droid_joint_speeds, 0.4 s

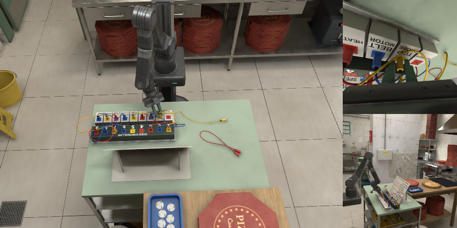R joints 21 39 115 86 27 -132, 439 -42 67, 50 29 -81, -51 86 0, 19. Torso joints 537. Base. Camera 1490 17 1536, -58 1 -81, 3 100 -1

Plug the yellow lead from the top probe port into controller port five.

[0.02, -0.08, 0.05, 0.01, -0.01, -0.01, 0.78, 0.000, 0.000, 0.000, 0.000]
